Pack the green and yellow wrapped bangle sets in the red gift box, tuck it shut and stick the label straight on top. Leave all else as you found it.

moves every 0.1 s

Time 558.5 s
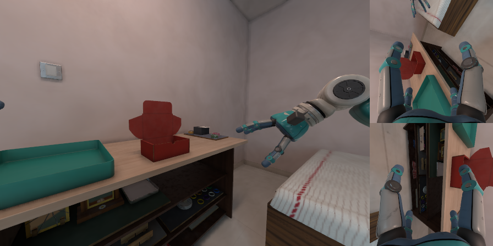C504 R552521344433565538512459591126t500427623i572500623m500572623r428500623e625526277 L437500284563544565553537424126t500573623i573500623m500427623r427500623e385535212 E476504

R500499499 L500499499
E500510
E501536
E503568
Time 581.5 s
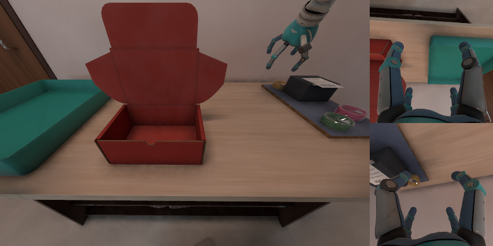C538 R592523382515586548452464580102t500442623i557500623m500557623r443500623e628482299 L414520285497588547433533434126t500573623i573500623m500427623r427500623e373510215 E477538

R519499488500504500500 B501509518
R519499488500503500500 L501498501 B502510517
R516498488500503500500 L502499500500501500500 B503510514
R513499490500503500500 L502499502 B503511509
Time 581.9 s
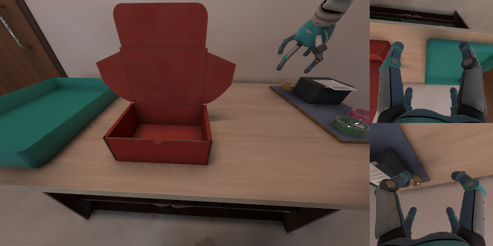C538 R599523377517586547455464582102t500442623i557500623m500557623r443500623e633477293 L414520285498588547432533434126t500573623i573500623m500427623r427500623e373510215 E477538

R512499491 L502499504500502500500 B502511506
R511498491500502501500 L503498504
R508498493 L503498502500501500500
R505499497500501500500 L502499503500501500500
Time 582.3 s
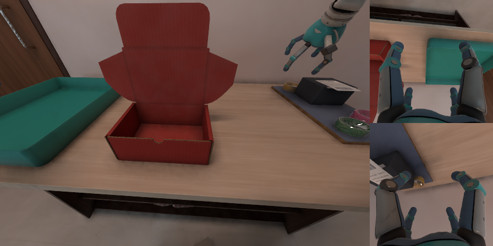C538 R603523374518587547458464583102t500442623i557500623m500557623r443500623e635474290 L415520287499588547431533435126t500573623i573500623m500427623r427500623e374510216 E477538

R504499498 L502499502
R503498497
L501499500
R501499499 L500499500500501500500
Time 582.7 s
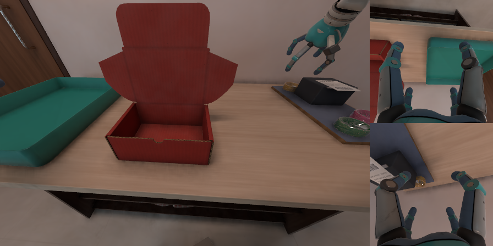C538 R604523373518586547458464583102t500442623i557500623m500557623r443500623e636473289 L416520288499588547431533436126t500573623i573500623m500427623r427500623e374510217 E477538

hold
hold
R503500502500503501500 B500500500
R506502506500507502500
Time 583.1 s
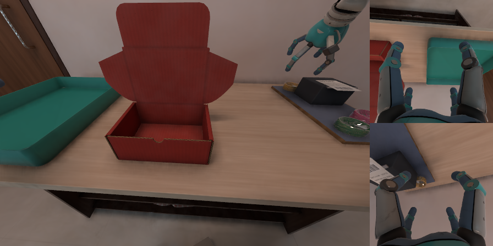C538 R605523374519587546461463585102t500442623i557500623m500557623r443500623e636473289 L416520288500588547430533436126t500573623i573500623m500427623r427500623e374510217 E477538

R509504509500511504500
R511506514499514505500
R511507515499515505500
R512506514499516505500
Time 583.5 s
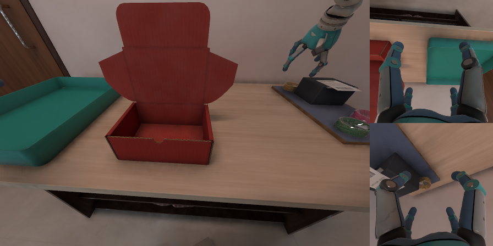C538 R610526380521589541482462591102t500442623i557500623m500557623r443500623e633479293 L415520288500588547430533436126t500573623i573500623m500427623r427500623e374510216 E477538

R513506513499516505500
R512507514499516505500
R512507514500515505500
R512506514500515505500
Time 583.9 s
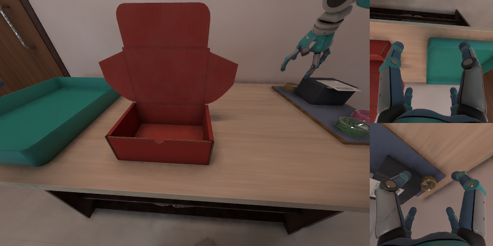C538 R615530386523591535507463593102t500442623i557500623m500557623r443500623e628484299 L416520288500588547430533436126t500573623i573500623m500427623r427500623e374510217 E477538

R512506514500515505500
R512506514499516505500
R512506514499516505500
R512506514500515505500
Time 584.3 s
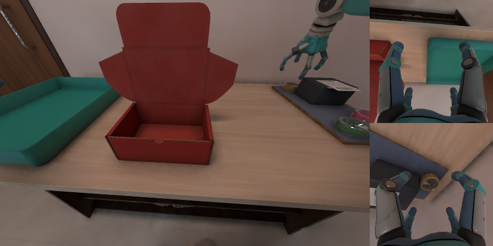C538 R620533392524593528532466588102t500442623i557500623m500557623r443500623e621487305 L416520288500588547430533436126t500573623i573500623m500427623r427500623e374510217 E477538

R510505511500512503500
R507503507500508502500
R504500503500504501500
R502499501
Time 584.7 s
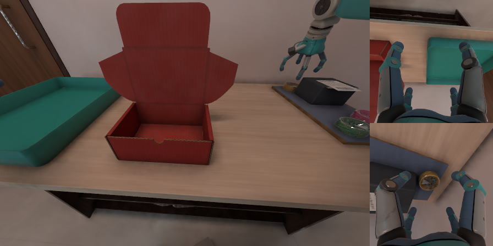C538 R623535395524594525542467585102t500442623i557500623m500557623r443500623e617488309 L416520288500588547430533436126t500573623i573500623m500427623r427500623e374510217 E477538

R500498500500500500500
hold
hold
Re498506500
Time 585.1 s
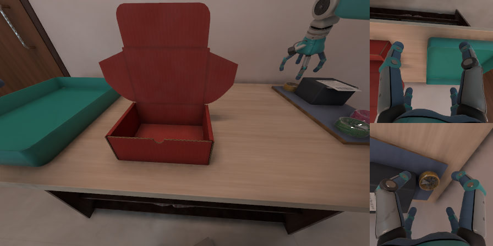C538 R623535395524594525542467585102t500442623i557500623m500557623r443500623e616488309 L416520288500588547430533436126t500573623i573500623m500427623r427500623e374510217 E477538

Re495512500
Re493515500
Re492514501
R501499499e491514501
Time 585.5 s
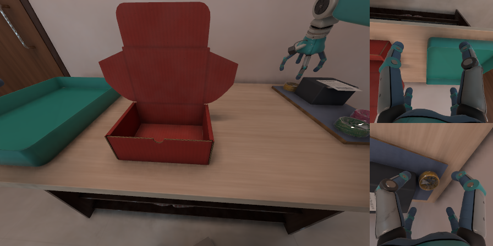C538 R623535395523594525542467585102t500442623i557500623m500557623r443500623e614493310 L416520288500588547430533436126t500573623i573500623m500427623r427500623e374510217 E477538

Re493510501
hold
hold
R501498499
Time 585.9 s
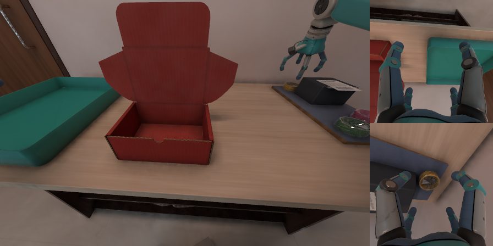C538 R623535395523594525542467585102t500442623i557500623m500557623r443500623e612496310 L416520288500588547430533436126t500573623i573500623m500427623r427500623e374510217 E477538

R502498498 B500500501
R503499498500501500500 L500499499 B500500503
R504499498 L499499498 B500500505
R503498498 L498498496500499500500 B500500509
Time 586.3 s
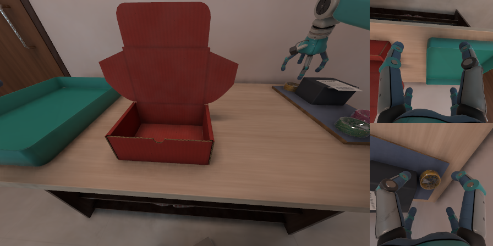C538 R624535394524594524543467584102t500442623i557500623m500557623r443500623e613496309 L415520287499588547430533436126t500573623i573500623m500427623r427500623e374510216 E477538

R503498497 L497498495500498500500 B500500512
R505498495501501500500 L497499494 B500500514
R509499492501502500500 L497499495500499500500 B500501515
R512499490500502500500 L497498496 B500502516
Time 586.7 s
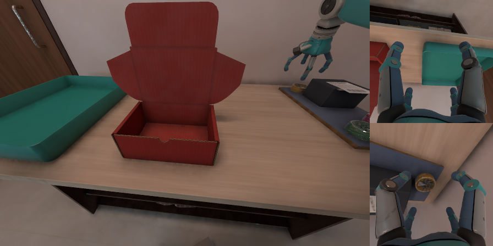C538 R627535392524594525544467583102t500442623i557500623m500557623r443500623e615496307 L414520285499589546432533435126t500573623i573500623m500427623r427500623e373510215 E477538

R515499488500502500500 L498498497 B500502517
R517498486500503500500 L498499497 B500503519
R519499484500504500500 L498499497500499500500 B500504519
R520499483500504500500 L498499497 B500504520
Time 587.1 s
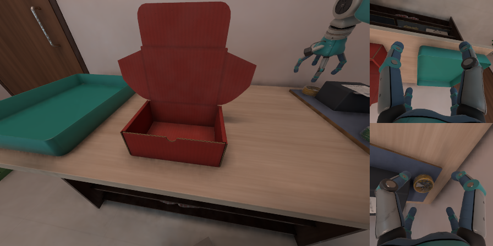C538 R635535386526594523548467581102t500442623i557500623m500557623r443500623e620497302 L413520285498589546433533434126t500573623i573500623m500427623r427500623e373509213 E477538

R521499482500503500500 L498498497 B500505522
R521498481500503500500 L497498496 B500506524
R521498481500504500500 L497499496500499500500 B501507525
R522499480500505501500 L498499496 B501508526
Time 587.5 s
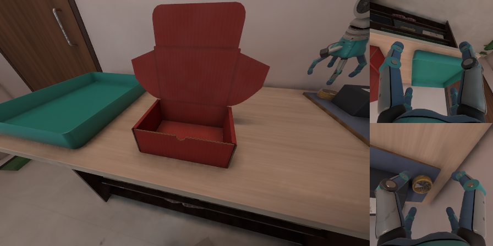C538 R643534378526594522552467578102t500442623i557500623m500557623r443500623e626497295 L411520283498589546433533434126t500573623i573500623m500427623r427500623e372509213 E477538

R523500478500505500500 L498499498 B501508524
R525499475500504500500 L498499499 B501509526
R524498475500504500500 L498498498 B502510526
R524499475500505500500 B501511525
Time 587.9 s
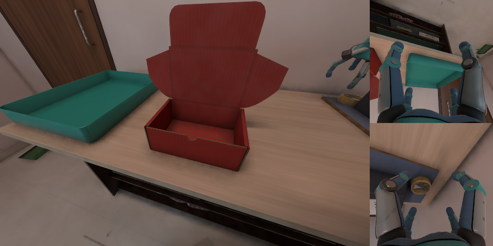C538 R654534368528594520558467575102t500442623i557500623m500557623r443500623e632497286 L410520283498589546433533433126t500573623i573500623m500427623r427500623e371509211 E477538

R524500474499505500500 B501511523
R525499471499505500500 L500499499 B501512525
R522498473500505500500 L498499498 B501513523
R522500474500505500500 L498499501 B501514522
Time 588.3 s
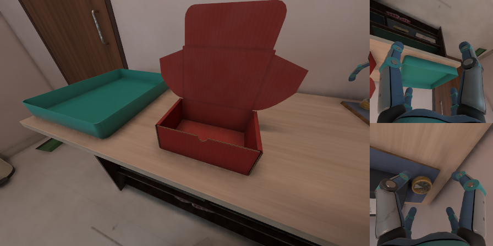C538 R664534356529594518563467570102t500442623i557500623m500557623r443500623e638497276 L410520283498589546433533433126t500573623i573500623m500427623r427500623e371509211 E477538

R521500474500505500500 B500514522
R521499474500505500500 L500499501 B500515520
R519498474500504500500 B500515522
R516499476500503500500e506498481 L499499499 B500516519
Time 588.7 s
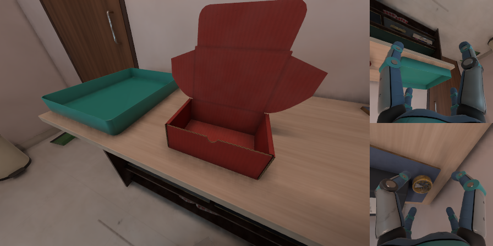C538 R673535345530594516568467566102t500442623i557500623m500557623r443500623e640497267 L410520283498589546433533433126t500573623i573500623m500427623r427500623e371509210 E477538

R516500477500504500500e506497480 L499499501500501500500 B500517517
R515499477500504500500 B500517515
R514499478500504500500 L501499501501501501500 B500518513
R513499479500503500500 L501498502501501501500 B500519512
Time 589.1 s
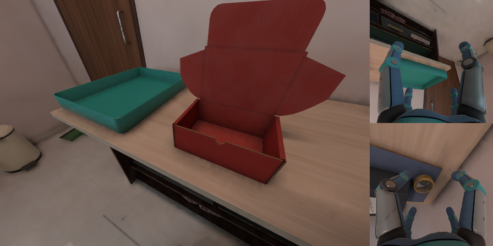C538 R679535335531594514571467562102t500442623i557500623m500557623r443500623e642497259 L409520284498588547432533435126t500573623i573500623m500427623r427500623e371509210 E477538

R511499482500503500500 L502498501500501500500 B499519510
R509498484 L502499501 B499520508
R507499486500502500500 L501499500500501500500 B499520509
R505499491 L500499501 B499520505
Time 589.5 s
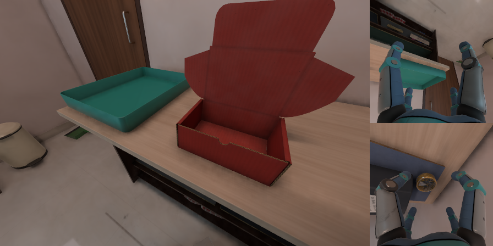C538 R682535329531594513573467560102t500442623i557500623m500557623r443500623e643497254 L410520284499588547431533436126t500573623i573500623m500427623r427500623e372509210 E477538

R505499492500501500500 L501498502500501500500
R504499492500501500500 L503498502
R504499493 L503499502
R502499496500501499500
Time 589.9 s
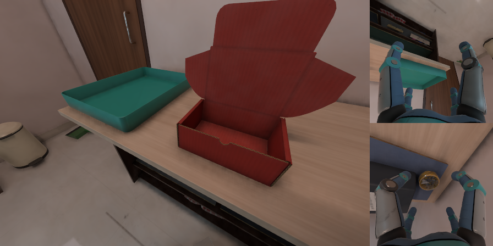C538 R684535326532594513574467559102t500442623i557500623m500557623r443500623e643497252 L411520286499588547431533436126t500573623i573500623m500427623r427500623e372509212 E477538

R501499498 L500499501500501500500
hold
hold
hold
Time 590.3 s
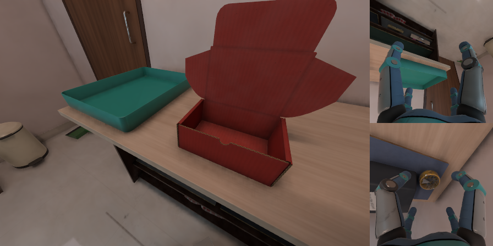C538 R684535326532594513574467558102t500442623i557500623m500557623r443500623e643497252 L411520286499588547430533437126t500573623i573500623m500427623r427500623e372509212 E477538

R504502502498501503500 B500500500
R508506504497502506500
R512512507495502509500
R514516507494502511500
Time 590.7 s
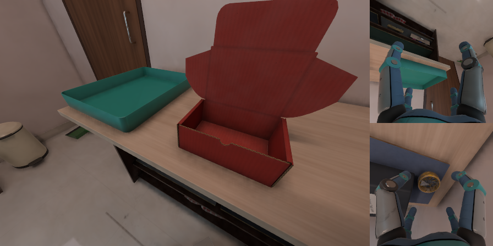C538 R688539328522597506578478558102t500442623i557500623m500557623r443500623e643496258 L411520286499588547430533437126t500573623i573500623m500427623r427500623e372509212 E477538

R512518504496502508500
R508519502498501503500
R505521501
R504521501500500500500
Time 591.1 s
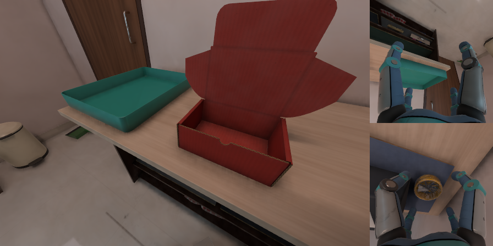C538 R691548329517598503580484557102t500442623i557500623m500557623r443500623e641496267 L411520286499588547430533437126t500573623i573500623m500427623r427500623e372509212 E477538

R504521501
R504519500
R502511500
R500503500
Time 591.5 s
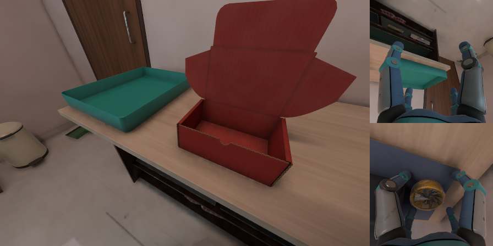C538 R692555329517598503580484558102t500442623i557500623m500557623r443500623e639498270 L411520286499588547430533437126t500573623i573500623m500427623r427500623e372509212 E477538

hold
Rt500506500i496500500m500496500r504500500
Rt500513500i488500500m500488500r512500500
Rt500513500i488500500m500488500r512500500
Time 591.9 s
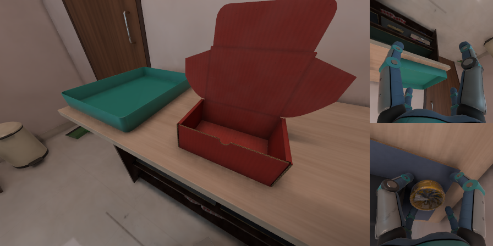C538 R692555329517598503580484557087t500450623i551500623m500551623r449500623e639499269 L411520286499588547430533437126t500573623i573500623m500427623r427500623e372509212 E477538

Ri488500500m500488500r512500500
Rt500504500i488500500m500488500r512500500
Rt500503500i488500500m500488500r512500500
Rt500504500i488500500m500488500r512500500
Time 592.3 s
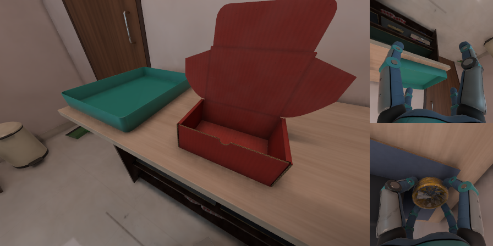C538 R692555329517598503580484557068t500457623i539500623m500538623r461500623e639499269 L411520286499588547430533437126t500573623i573500623m500427623r427500623e372509212 E477538

Rt500510500i498500500r502500500
Rt500501499i498500499m500498499r502500499
Rt500503499i492500498m500492498r508500498
Rt500507498i486500496m500486496r515500496
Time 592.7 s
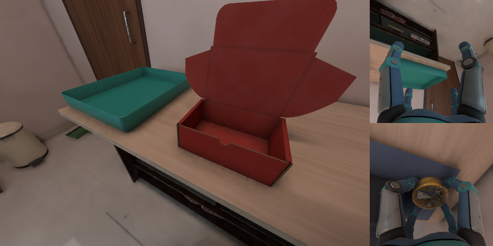C538 R692555329517598503580484557066t500458623i538500623m500537623r461500623e639499269 L411520286499588547430533437126t500573623i573500623m500427623r427500623e372509212 E477538

Rt500510498i484500496m500485496r516500496
Rt500509499
hold
Rr515500497
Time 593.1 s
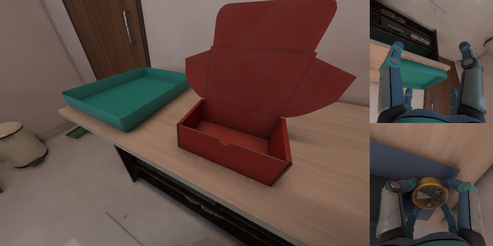C538 R692555329517598503580484557064t500458623i538500623m500536623r462500623e639499269 L411520286499588547430533437126t500573623i573500623m500427623r427500623e372509212 E477538

hold
hold
R499488503
R497477506500501501500
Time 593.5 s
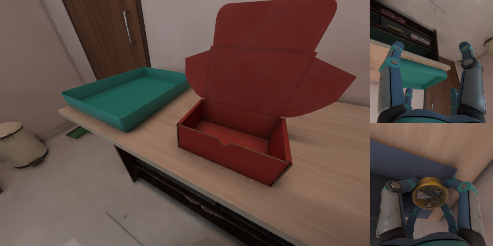C538 R692552330517598503580484557064t500458623i538500623m500536623r462500623e639498269 L411520286499588547430533437126t500573623i573500623m500427623r427500623e372509212 E477538

R496470506
R494469503500499500500
R490467497501497498500
R484468492502494496500
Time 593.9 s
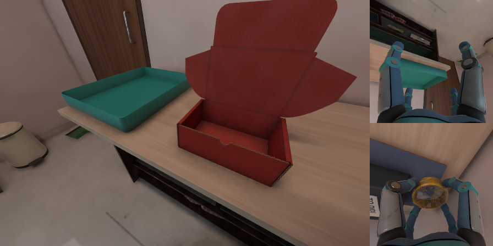C538 R688538330519598505579482559064t500458623i538500623m500536623r462500623e641494267 L411520286499588547430533437126t500573623i573500623m500427623r427500623e372509212 E477538

R477474488503489495500
R473481486504486493500
R471485485504485492500
R471486485505485492500
